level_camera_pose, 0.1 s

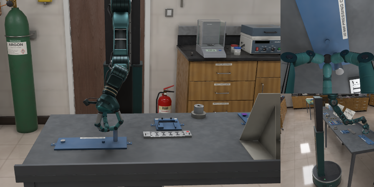R -132 573 1323, 0 100 -1, 64 0 77, 13, tips 0 -16 138, 15 8 137, -10 6 136. Base. Camera 640, 0 30 96, 100 0 0
R467643581500600499564500577013t500500500i500500500m500500500 B500500500

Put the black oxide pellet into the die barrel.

R471634584500600500557500582000t500507496i491494494m506497495
